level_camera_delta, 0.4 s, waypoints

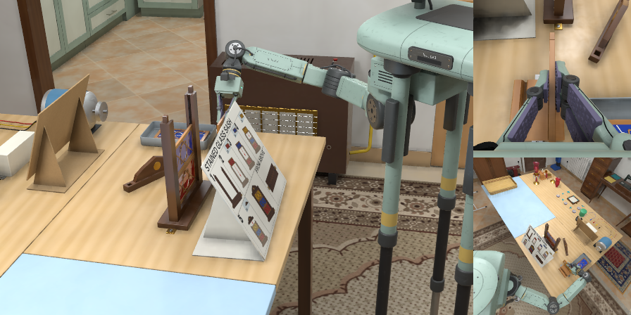R -81 934 2106, -18 71 -68, -97 0 26, 6. Base. Camera 1056, -2 45 89, 100 4 0

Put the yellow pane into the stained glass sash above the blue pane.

R494411457500500500494
